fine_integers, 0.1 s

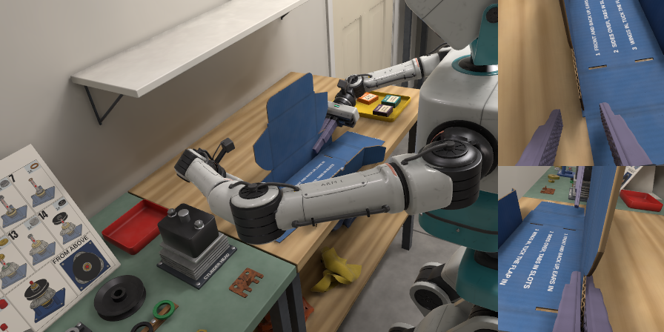R 516 -116 35, 9 91 -40, 100 -9 1, 3. L 546 174 39, -6 -61 -79, -99 10 0, 49. Base. Camera -83 849 761, 56 -61 -56, -79 -59 -15
51635,-11574,3471,-15873,-14532,-10464,265,54555,17431,3911,17356,-19226,5976,4929,0,0,0

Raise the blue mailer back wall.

51628,-11601,3077,-15924,-14567,-10472,0,54570,17378,3880,17316,-19179,6015,4929,6,-1,3
